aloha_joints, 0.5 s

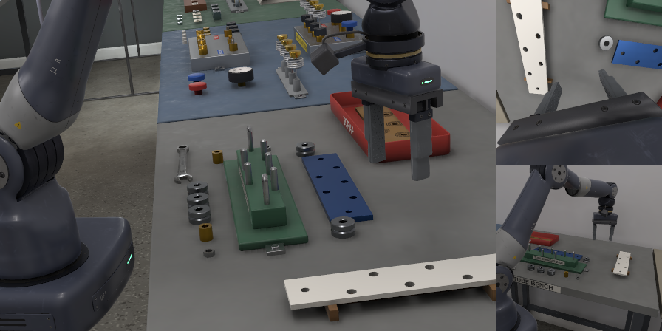R joints 10 42 53 0 85 -49, 606 -96 115, 0 1 -100, -63 78 0, 72. Torso joints 399. Base. Camera 620 -1034 454, -19 92 -34, 98 17 -9
[0.178, 0.728, 0.924, 0.007, 1.484, -0.858, 0.65, 0.399, 0.000, 0.000, 0.000]

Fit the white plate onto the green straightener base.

[0.356, 0.858, 0.789, 0.002, 1.490, -0.718, 0.65, 0.399, 0.000, 0.000, 0.000]
